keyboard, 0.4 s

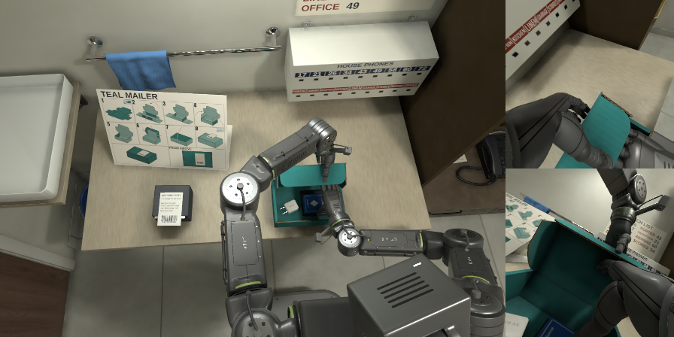R 205 1144 395, -30 76 58, -4 -62 79, 81, tips 13 -31 89, 18 110 89, 3 111 91, -10 112 87, -26 105 69. L 228 1069 439, 4 81 -59, -35 -54 -76, 69, tips 14 3 105, 18 -79 106, 4 -79 106, -10 -76 102, -24 -77 91. Base. Camera 2052, -1 92 39, 100 1 0

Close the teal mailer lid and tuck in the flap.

R> d16 r4 s59 k10 q11 l3 thumb 1 1 1 ring 1 -3 2 L> a1 f2 s5 i1 q1 j1 x15
